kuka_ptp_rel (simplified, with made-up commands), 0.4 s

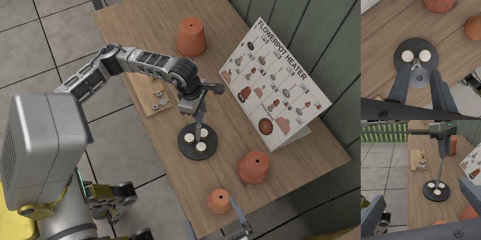R joints 39 53 2 108 -55 90 -50, 382 -213 344, 8 93 -35, 97 1 25, 110. L joints 88 28 -65 89 -96 98 11, 508 86 243, 19 -21 -96, -75 -66 0, 29. Torso joints 396. Base. Camera 290 -289 1079, 16 41 -90, 91 -42 -3

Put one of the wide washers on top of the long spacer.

L: PTP_REL {A1 -0.60, A2 0.20, A3 -0.28, A4 0.39, A5 -0.38, A6 -0.57, A7 0.05}
L: GRIP(18.8)
